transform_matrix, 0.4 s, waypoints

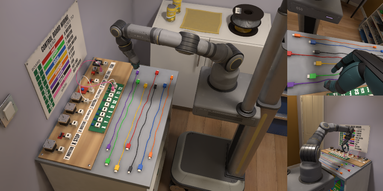R 500 69 1004, 15 -33 -93, -75 58 -33, 12, tips 12 22 105, 13 57 106, 5 37 62. Base. Camera 173 1101 1960, 17 -65 -74, -97 -26 0
matrix: -0.649 -0.746 0.149 0.500 -0.744 0.580 -0.332 0.069 0.161 -0.326 -0.932 1.004; gripper: 0.012; thumb: 0.012 0.022 0.105; index: 0.013 0.057 0.106; middle: 0.005 0.037 0.062
base: 0.000 0.000 0.000

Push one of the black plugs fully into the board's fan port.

matrix: -0.410 -0.911 0.045 0.434 -0.788 0.329 -0.520 0.082 0.459 -0.248 -0.853 0.994; thumb: 0.013 0.022 0.104; middle: 0.005 0.037 0.063
